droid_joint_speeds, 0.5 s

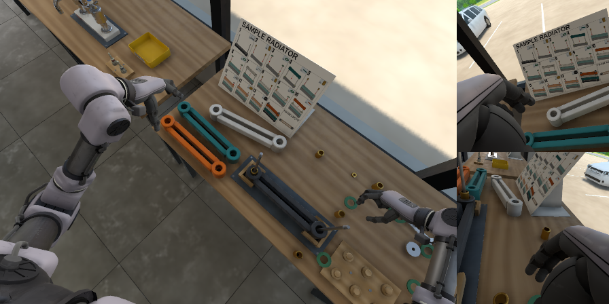R joints 15 32 78 72 -83 -39, 472 -362 115, -26 31 -91, 77 64 0, 40, tips 15 19 124, 23 74 126, 5 74 125, -11 40 66, -27 38 60. L joints 6 36 136 38 -93 33, 450 310 336, 0 -20 -98, -100 0 0, 96, tips 15 12 123, 26 -105 124, 5 -106 125, -16 -106 122, -40 -102 103. Torso joints 602. Base. Head 23 69. Camera 211 22 869, 33 14 -93, 40 -92 0

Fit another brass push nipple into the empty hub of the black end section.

[-0.24, 0.00, 0.18, 0.01, 0.13, 0.02, 0.58, 0.000, 0.000, 0.000, 0.000, 0.000, 0.000, 0.000, 0.000, 0.000, 0.000, 0.000, 0.000, 0.000, 0.000, 0.000, 0.00, -0.01, 0.00, 0.00, 0.00, 0.00, 0.00, 0.000, 0.000, 0.000, 0.000, 0.000, 0.000, 0.000, 0.000, 0.000, 0.000, 0.000, 0.000, 0.000, 0.000, 0.000, 0.000, 0.000, -0.001, -0.001, 0.00, 0.00]
